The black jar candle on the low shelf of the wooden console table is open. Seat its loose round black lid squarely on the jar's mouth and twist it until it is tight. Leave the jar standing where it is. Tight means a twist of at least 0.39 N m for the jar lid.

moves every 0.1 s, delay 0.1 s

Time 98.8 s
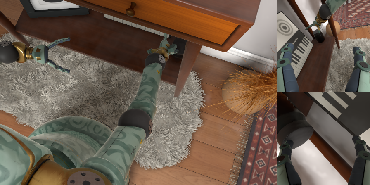C578 R530717347542554573461439569083t500449595i500548597e498665269 L443688321598520501493540409083t500550596i500451597e356651298

R503530500
R503530502t500506503
R503530503
R502530503t500505502
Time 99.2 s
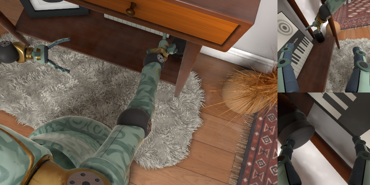C578 R529717347543555572461440570083t500451596i500548597e497665271 L443687321598520501493540409083t500550596i500451597e356651298

R502530505501500504500
R503529505t500502501
R506529502t500498500
Rt500497499 L500502501
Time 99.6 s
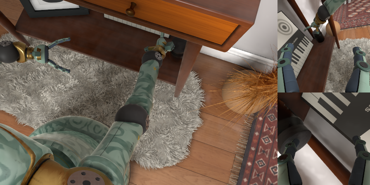C578 R526717350540554574461437567080t500457598i500548597e496664272 L443688321598520501493540409083t500550596i500451597e356651298

Rt500496499
R509527497
Rt500494498
Rt500494498
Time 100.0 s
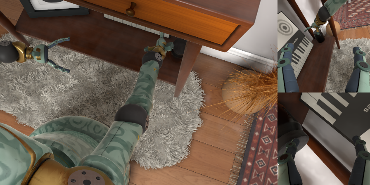C578 R526718349540554574462436567080t500457598i500548597e495664272 L443687321598520501493540409083t500550596i500451597e356651298

Rt500494497
R510527497495503500500t500493497
R510525495
R510524494495503499500t500494498
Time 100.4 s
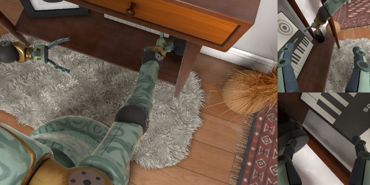C578 R526717349540554574462436567083t500452596i500548597e496664272 L443688321598520501493540409083t500550596i500451597e356651298

R511524492494503499500t500499500
R513525490t500503501
R515526488493504501500
R518527487t500503501
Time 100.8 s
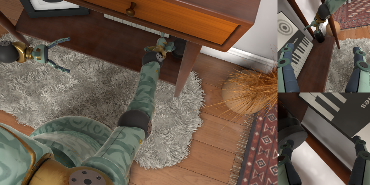C578 R527715349540553574462436567083t500451595i500548597e497666269 L443688321598520501493540409083t500550596i500451597e356651298

R519528486492504502500
R521528485492504502500
R521529485493505502500
R520529486493505502500
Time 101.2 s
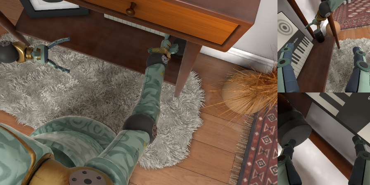C578 R530715347540556573465436568083t500453596i500548597e500666266 L443688321598520501493540409083t500550596i500451597e356651298

R519529487
R516529488
R514530489
hold
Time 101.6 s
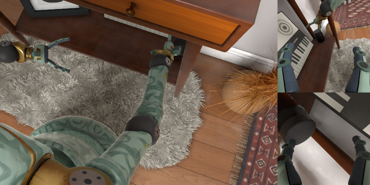C578 R532716345540557572467436569083t500453596i500548597e502666265 L443688321598520501493540409083t500550596i500451597e356651298

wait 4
R512528490
R512527490
hold
hold
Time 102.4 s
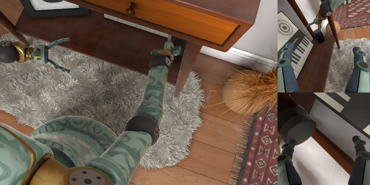C578 R532716345540557572467436569083t500453596i500548597e502666265 L443688321598520501493540409083t500550596i500451597e356651298

R513529490
R513531489
R511533489
R510535490
R508534492492503500500
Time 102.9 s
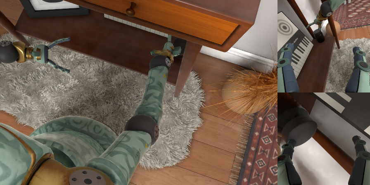C578 R532717345540556572467435569083t500453596i500548597e501666266 L443688321598520501493540409083t500550596i500451597e356651298

R506534495
R503533499t500494499
R502534498t500495499
R514533488493504501500t500493499i500499500 L502504503
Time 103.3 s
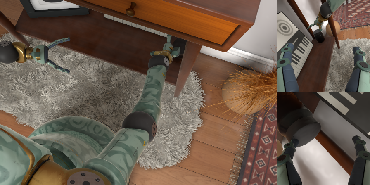C578 R532718344542559569466439572079t500457597i500548597e500665268 L443687321598520501493540409083t500550596i500451597e356651298

Rt500491499
R512533490493503501500t500487497
Rt500485496 L500502502
R509531494496502501500t500479494
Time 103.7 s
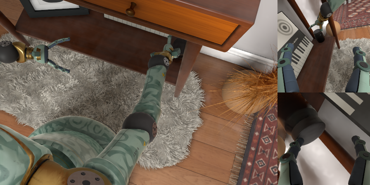C578 R533719342544561566466444575070t500465600i500546597e501665267 L443688321598520501493540409083t500550596i500451597e356651298

R509531494t500477493
R509529495t500475491
R508528496496503501500t500475490
R507526497496503500500t500474488
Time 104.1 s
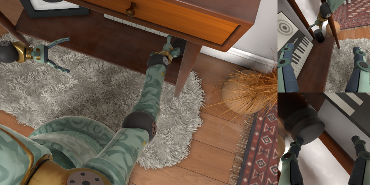C578 R532719343544561566466444575074t500462600i500546597e500665268 L443687321598520501493540409083t500550596i500451597e356651298

R509527492495504499500 L501503502
R510528490
R511528490494504499500t500500499
R511529489494504499500t500512507
